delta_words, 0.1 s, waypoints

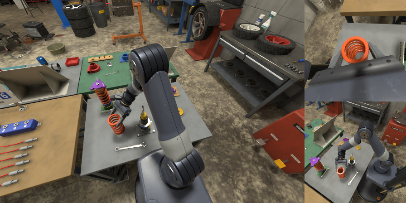R -232 618 342, -55 67 -49, -67 0 75, 77. Base. Head -16 52. Camera 801, 0 79 62, 100 0 0

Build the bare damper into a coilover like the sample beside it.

R right 18 up 78 away 7 cw 5 tipleft 1 close 10 B500500500 E497498
